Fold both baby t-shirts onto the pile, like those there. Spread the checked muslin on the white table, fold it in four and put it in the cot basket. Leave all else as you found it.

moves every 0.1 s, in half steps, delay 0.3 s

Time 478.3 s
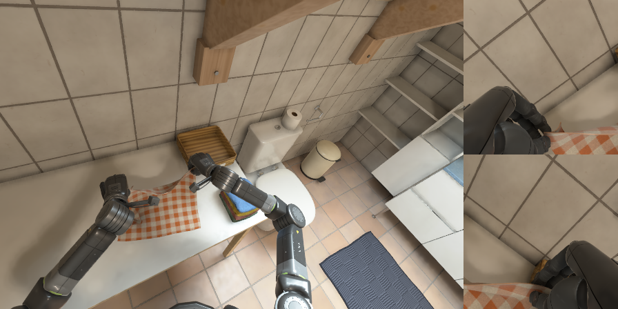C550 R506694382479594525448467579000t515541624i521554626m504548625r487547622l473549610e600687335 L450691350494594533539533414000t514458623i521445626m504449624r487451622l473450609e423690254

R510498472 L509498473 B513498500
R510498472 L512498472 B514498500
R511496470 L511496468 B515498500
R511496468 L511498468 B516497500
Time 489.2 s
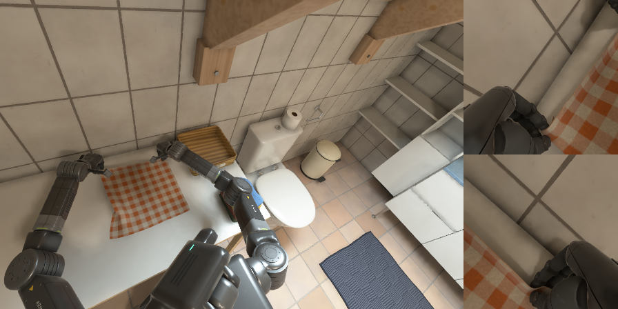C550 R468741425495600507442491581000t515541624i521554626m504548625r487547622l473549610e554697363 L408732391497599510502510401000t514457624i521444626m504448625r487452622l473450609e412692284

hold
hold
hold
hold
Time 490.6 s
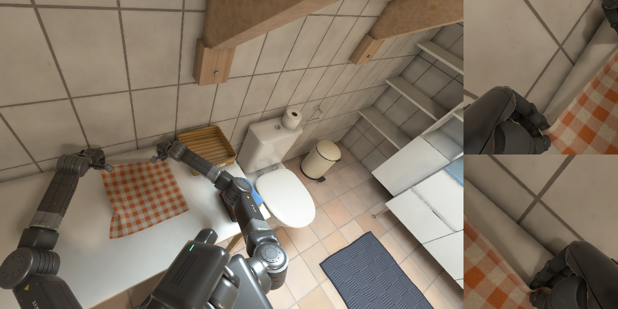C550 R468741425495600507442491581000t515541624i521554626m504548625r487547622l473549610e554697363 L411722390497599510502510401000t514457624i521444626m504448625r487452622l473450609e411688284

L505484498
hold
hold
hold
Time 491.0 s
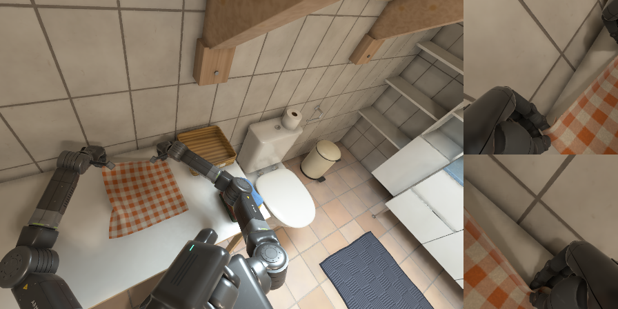C550 R468741425495600507442491581000t515541624i521554626m504548625r487547622l473549610e554697363 L413718390497599510502510401000t514457624i521444626m504448625r487452622l473450609e411685284

hold
Lt501497499i500505499m500500499r500499500
L499498497t501501500i500503499m500498500r500496500l499496500
Lt501505500i500500499m500496500r500492500l499493500
Lt501506501m500495501r500492500l500492500
Li499499500
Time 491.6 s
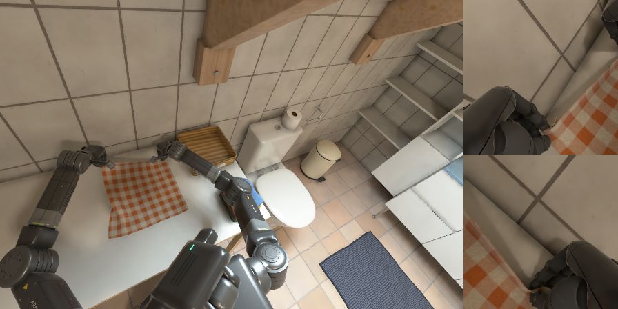C550 R468741425495600507442491581000t515541624i521554626m504548625r487547622l473549610e554697363 L413718390497599510502510401000t514457624i522444626m504448625r487452622l473450609e411685284

hold
Lt500503500i500497500m500497500r500496500l500497500
L501496498r500497500l500497500
hold
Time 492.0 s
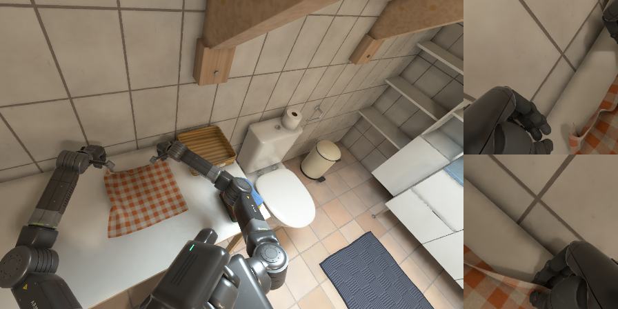C550 R468741425495600507442491581000t515541624i521554626m504548625r487547622l473549610e554697363 L413718390497599510502510401004t515463625i521443625m504443625r487443622l472441609e411685284

hold
L501498498t500503500i500497500m500498500r500497500l500497500
hold
Lm500498500
L501496498
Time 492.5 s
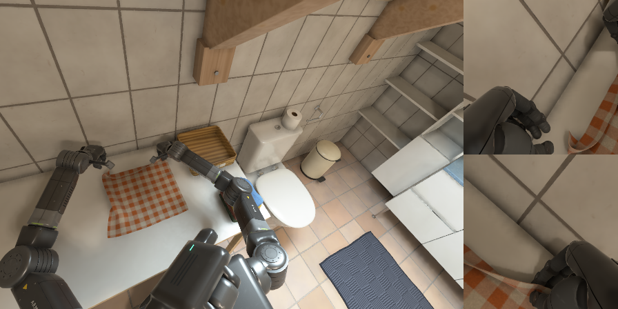C550 R468741425495600507442491581000t515541624i521554626m504548625r487547622l473549610e554697363 L412717390497599510502510401010t515465624i521441625m504441625r487440622l472438609e410685284

Lt500503500i500498500m500497500r500498500l500498500
L499496497
Lt500502500l500498500
hold
L500498500t500502500i500497500m500497500r500497500l500497500
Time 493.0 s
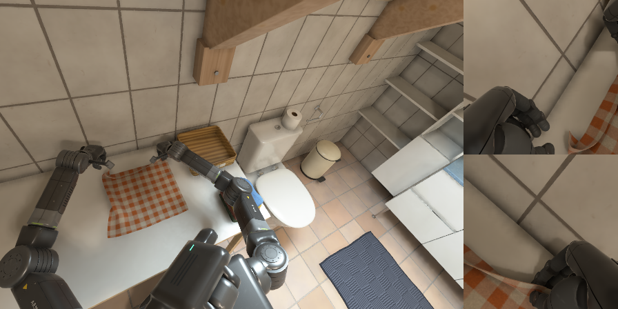C550 R468741425495600507442491581000t515541624i521554626m504548625r487547622l473549610e554697363 L412717390497599510502510401016t515469624i521438625m504438625r487437622l472435609e411685284

hold
L501496498
hold
L499498497t500503500i500497500m500498500r500497500l500497500
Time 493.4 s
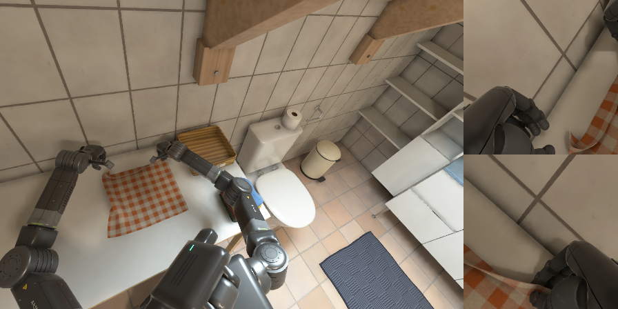C550 R468741425495600507442491581000t515541624i521554626m504548625r487547622l473549610e554697363 L412717390497599510502510401020t515471624i521436625m504435625r487435622l472433609e411685284

hold
Lm500498500
L501496498
Lt501503500i500498500m500497500r500498500l500498500
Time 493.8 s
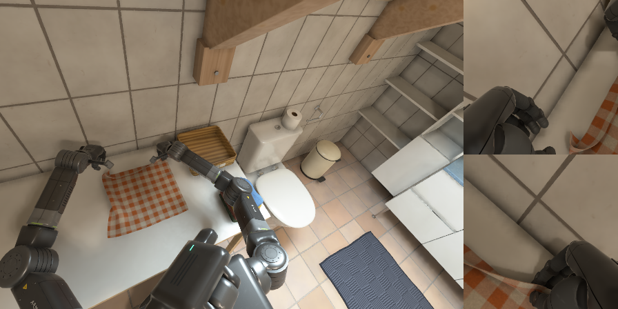C550 R468741425495600507442491581000t515541624i521554626m504548625r487547622l473549610e554697363 L412717390497599510502510401026t515473624i521432625m504432625r487432622l472430609e410685284

L499496497
Ll500498500
Lt500501500
hold
hold
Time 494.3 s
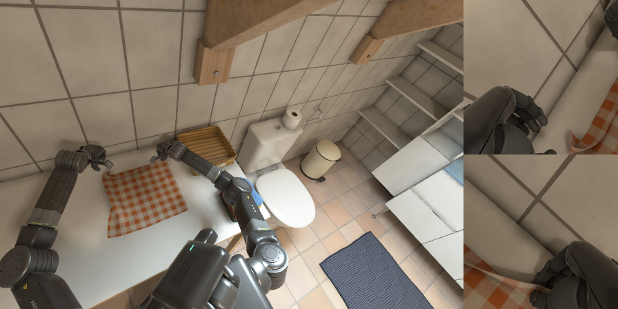C550 R468741425495600507442491581000t515541624i521554626m504548625r487547622l473549610e554697363 L411717390497599510502510401033t515477624i521429625m504429625r487429622l472427609e410685284

hold
hold
L503496499
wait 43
R502498496 L502498496
R504498491 L503498493 B503500500
R508498486 L506498485 B506500500
R510498482 L510498482 B510500499
R510500480 L513500479 B512500499
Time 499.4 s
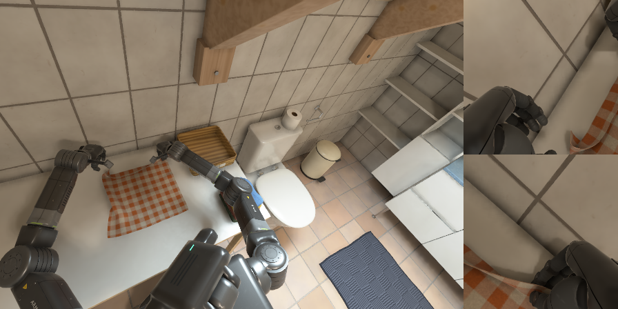C550 R468741425495600507442491581000t515541624i521554626m504548625r487547622l473549610e554697363 L412717390497599510502510401033t515477624i521429625m504429625r487428622l472426609e410685284

R513498475 L515496476 B514500499
R513498473 L513498473500498500500 B514500500
R513496473e521502502 L514496471 B514500500
R512496477 L513498475 B513500500
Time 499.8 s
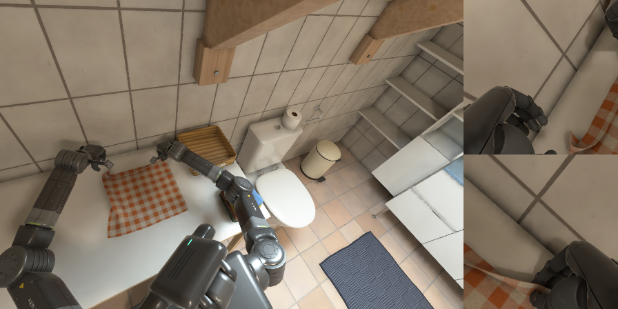C550 R468741425495600507442491581000t515541624i521554626m504548625r487547622l473549610e557699367 L412717390497599510502510401033t515477624i521429625m504429625r487428622l472426609e405687285

R511496479 L511496479 B511500499
R507500483 L508498486 B508500499
L504498491
R502496494 L502496494
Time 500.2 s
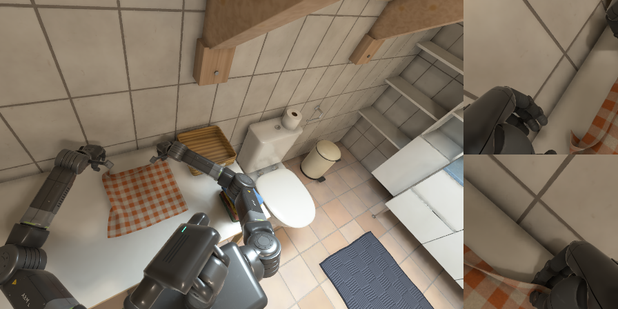C550 R468741425495600508442491581000t515541624i521554626m504548625r487547622l473549610e559700372 L411717390497599510503510401033t515477624i521429625m504429625r487428622l472426609e400688286

L502496494
hold
hold
hold
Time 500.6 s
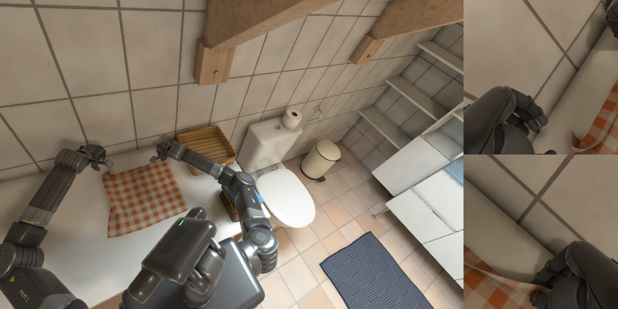C550 R468741425495600507442491581000t515541624i521554626m504548625r487547622l473549610e559700373 L412717390497599510503510401033t515477624i521429625m504429625r487428622l472426609e400688286

hold
hold
hold
hold
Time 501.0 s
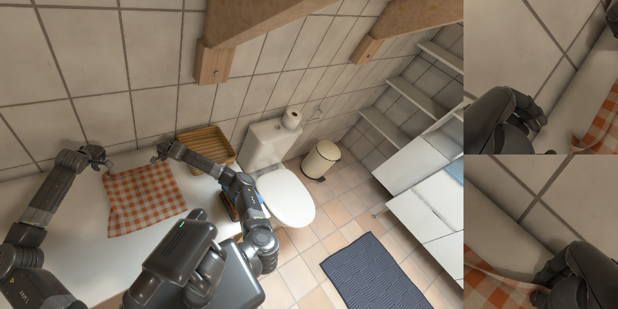C550 R468741425495600507442491581000t515541624i521554626m504548625r487547622l473549610e559700373 L412717390497599510503510401033t515477624i521429625m504429625r487428622l472426609e400688286

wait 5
L503500499501508503500
L504504500504518506500
L504506500505524509500
L506506500504526510500
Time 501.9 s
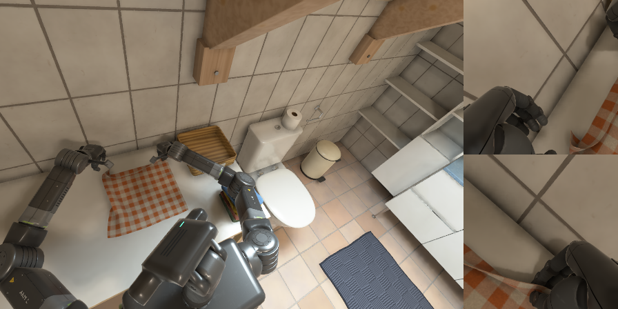C550 R468741425495600507442491581000t515541624i521554626m504548625r487547622l473549610e559700373 L412717390497599510501510401033t515477624i521429625m504429625r487428622l472426609e400688286

L506506500504528512500
L508508501505532513500
L506508500506534511500
L504508500506534511500
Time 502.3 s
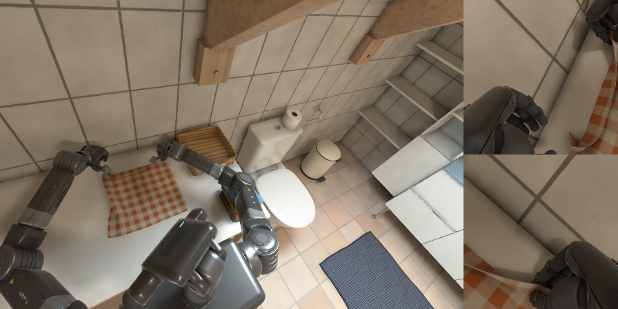C550 R468741425495600507442491581000t515541624i521554626m504548625r487547622l473549610e559700373 L412719391492599513485512402033t515477624i521429625m504429625r487428622l472426609e399689285

L504508500505532513500
L506510500505534513500
L506510500505534513500
L506510502505534513500m500501500
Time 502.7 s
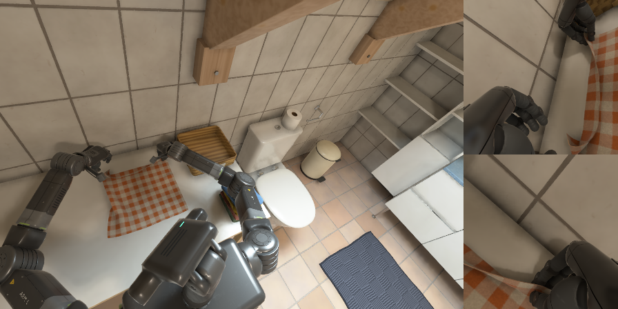C550 R468741425495600507442491581000t515541624i521554626m504548625r487547622l473549610e559700373 L413721392488597520461513409033t515477624i521429625m504429625r487428622l472426609e400690285

L504510502506534511500
L504512500506534511500
L504512500505534513500
L504510502507534514500
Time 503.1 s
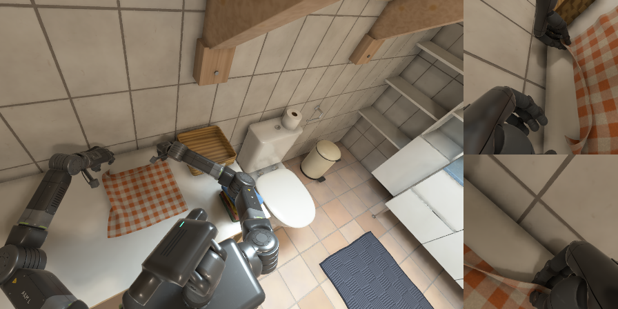C550 R468741425495600507442491581000t515541624i521554626m504548625r487547622l473549610e559700373 L414723392484595527439512422033t515477624i521429625m504429625r487428622l472426609e400691286

L502510501507534514500
L501512498505534513500i500499500l500501500
L503512499505532513500t500499500i500501500
L500510500505532513500i500501500
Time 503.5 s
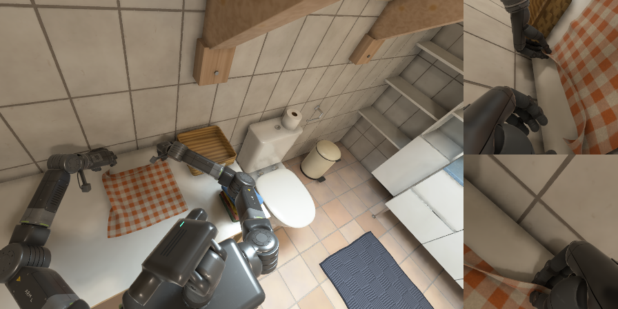C550 R468741425495600507442491581000t515541624i521554626m504548625r487547622l473549610e559700373 L414726393483592535421508440033t515477624i521429625m504430625r487428622l472426609e402692287

L500512500505534513500
L500512500505534513500
L500512500504530510500
L499512502504524510500
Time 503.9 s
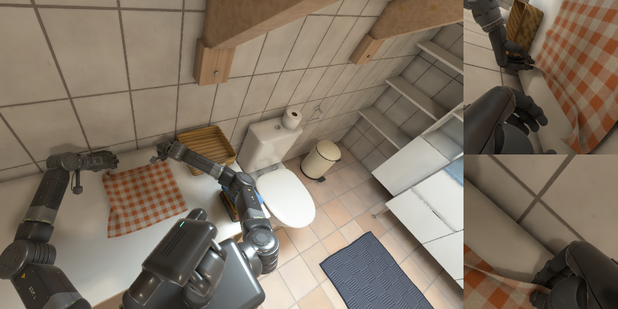C550 R468741425495600507442491581000t515541624i521554626m504548625r487547622l473549610e559700373 L414729394484589543407501464032t515477624i521430625m504430625r487428622l472427609e405693291

L499512502502514505500
L500512500
L500512500
L497512501
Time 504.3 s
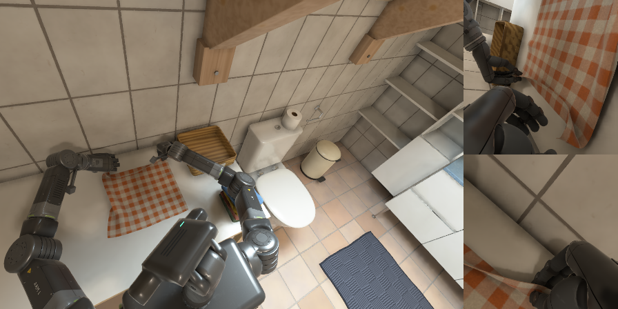C550 R468741425495600507442491581000t515541624i521554626m504548625r487547622l473549610e559700373 L414732395486586548402496480032t515477624i521430625m504430625r487428622l472427609e407692293

L497510501
L500506500
hold
L501500498
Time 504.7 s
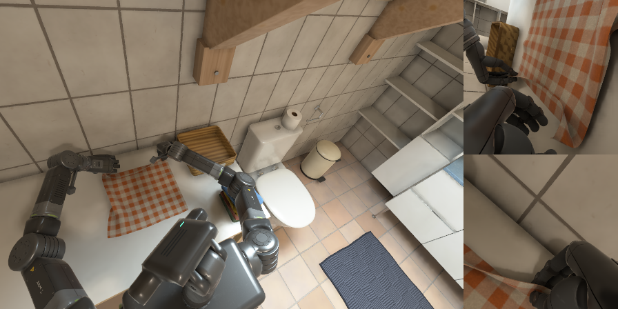C550 R468741425495600507442491581000t515541624i521554626m504548625r487547622l473549610e559700373 L414735395487587548402496481032t515477624i521430625m504430625r487428622l472427609e408693295

hold
L501498498
hold
hold
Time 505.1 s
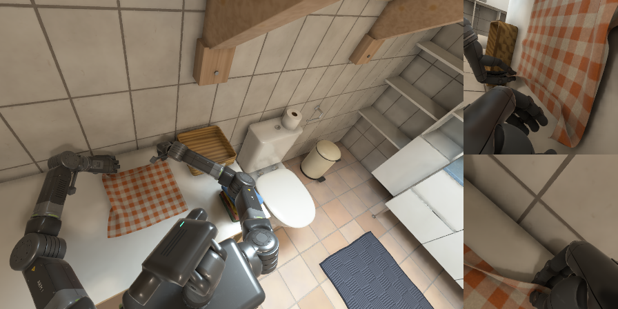C550 R468741425495600507442491581000t515541624i521554626m504548625r487547622l473549610e559700373 L414736395487587548402496480032t515477624i521430625m504430625r487428622l472427609e409693295

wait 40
L500502500
L500506500
L501510503
L499512502
L499512502
L499512502
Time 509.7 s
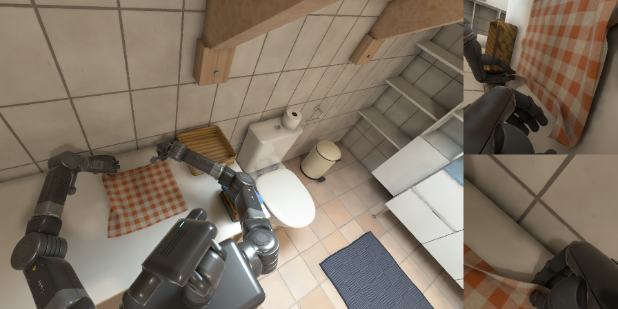C550 R468741425495600507442491581000t515541624i521554626m504548625r487547622l473549610e559700373 L413737396487587548402496480032t515477624i521430625m504430625r487428622l472427609e409694296

L499510502
L499508502
L500504500
hold
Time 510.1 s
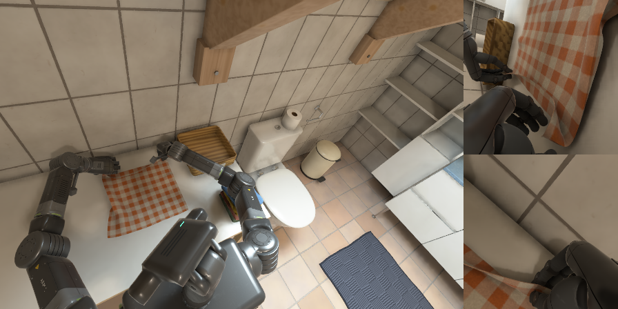C550 R468741425495600507442491581000t515541624i521554626m504548625r487547622l473549610e559700373 L413740397487587548402496480032t515477624i521430625m504430625r487428622l472427609e411694297

hold
Lt500498500i500502500m500502500r500503500l500502500
Lt500496500i500501500m500501500
Lt500499500m500502500
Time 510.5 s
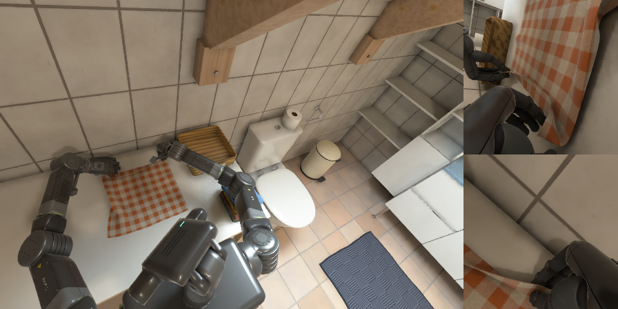C550 R468741425495600507442491581000t515541624i521554626m504548625r487547622l473549610e559700373 L413741397487587548402496480032t515477624i521430625m504430625r487428622l472427609e412694297

Lt500497500i500501500
Lt499499500i500502500m500503500r500502500l500502500
Lt500497500i500501500m500501500
Lt500493498i500503499m500502499r500503500l500504500
Lt500498500i500503500m500503500
L501496498t500498499i500501500m500501500
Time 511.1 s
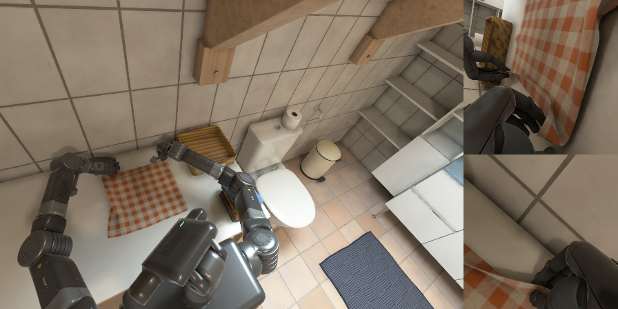C550 R468741425495600507442491581000t515541624i521554626m504548625r487547622l473549610e559700373 L413741397487587548402496480025t515473624i521432625m504433625r487433622l472430609e412694297

Lt500495499i500502500m500502500
Lt500499500i500502500m500503500r500503500l501502500
Lt500501500i499500500m500501500
Lt500498500i500502500m500501500
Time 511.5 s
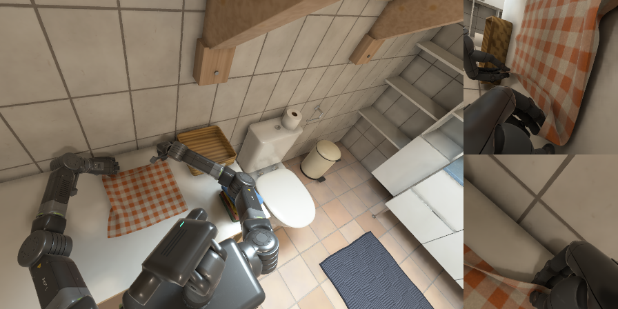C550 R468741425495600507442491581000t515541624i521554626m504548625r487547622l473549610e559700373 L413741397487587548402496480019t515469624i521435625m504435625r487435622l472433609e411694297

Lt500504501i500500501l500501500
Lt500498500i500501500m500501500
Lt500502501i500501500
Lt500498500r500502500l500502500
Lt500495498i500504499m500501499
Lt500501500i500501500m500499500
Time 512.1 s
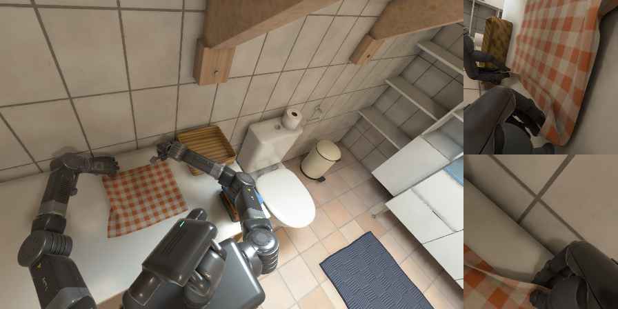C550 R468741425495600507442491581000t515541624i521554626m504548625r487547622l473549610e559700373 L413741397487587548402496480016t515468624i521437625m504437625r487437622l473435609e412694297

Lt500498500i500501500m500501500
Lt500494499i500502500m500502500
Lt501489497i500504498m500503499
Lt500502501i500500501m500501500
Lt500504501i500499500r500504500l500504500
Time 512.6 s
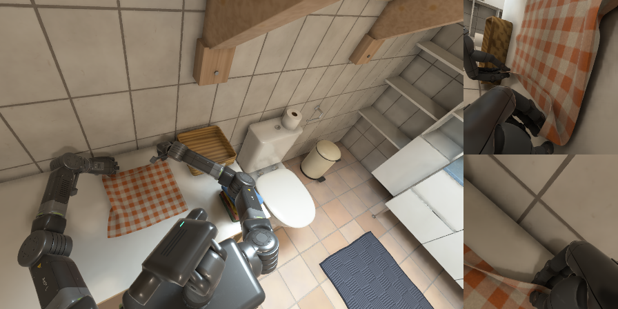C550 R468741425495600507442491581000t515541624i521554626m504548625r487547622l473549610e559700373 L413741397487587548402496480014t515467623i521439625m504437625r487439622l473437609e412694298

Lt500500501i500501500
Lt499504501i500500501r500499500l500499500
Lt499501501i500500501m500502501r500499500l500499500
Lt500501500i500499500m500501500r500502500l500502500
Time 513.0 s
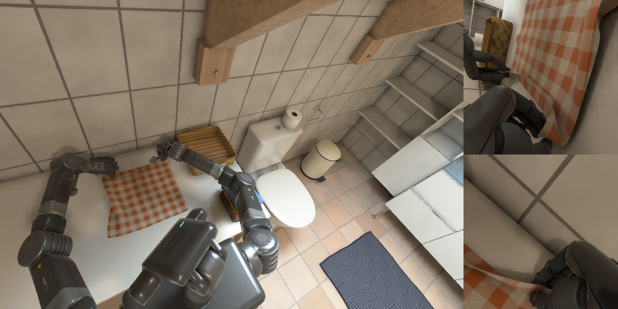C550 R468741425495600507442491581000t515541624i521554626m504548625r487547622l473549610e559700373 L413741397487587548402496480008t516463623i521440625m504439625r487440622l473438609e412694298

Lt501493499i500503499m500502500l500504500
L499496497t500498500i500503500m500503500r500502500l500502500
Lt500498500i500502500m500501500
Lt499502501m500501500
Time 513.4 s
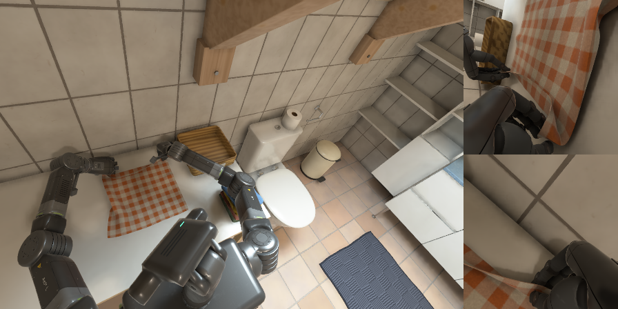C550 R468741425495600507442491581000t515541624i521554626m504548625r487547622l473549610e559700373 L413741397487587548402496480008t515464624i521441625m504440625r487442622l472440610e412694297

L502498496t500499500i500501500r500503500l500503500
Lt500495498i500503499m500502499r500504500l500504500
Lt500497500i500504500m500505500r500505500l500505500
Lt500498501r500506500l500506500
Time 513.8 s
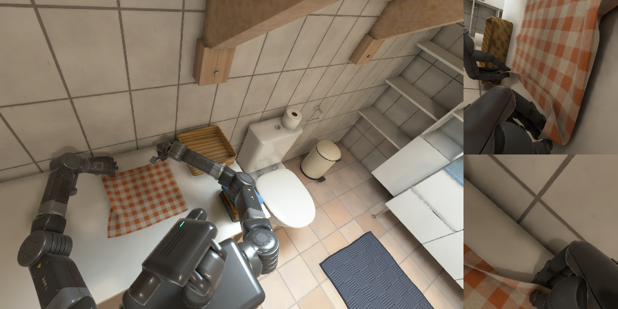C550 R468741425495600507442491581000t515541624i521554626m504548625r487547622l473549610e559700373 L413741397487587548402496480004t515462624i521443625m504442625r487444622l472442610e411694298

Li500503500r500506500l500506500
Lt500496500i500505500m500505500
Lt500494500i500505500m500505500
Li500506499m500506500
